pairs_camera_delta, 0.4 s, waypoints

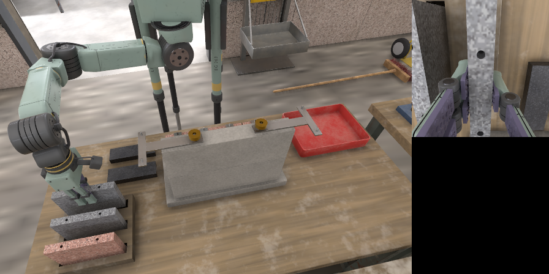R -322 155 668, 4 66 75, -19 -73 65, 20. Base. Camera 711, -4 -66 -75

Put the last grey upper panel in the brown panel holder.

position x=+1 y=+13 z=+15 rotation rx=+0.0 ry=+0.0 rz=+0.0 grip=-20 | base forward=+0 left=+0 turn_left=+0.0
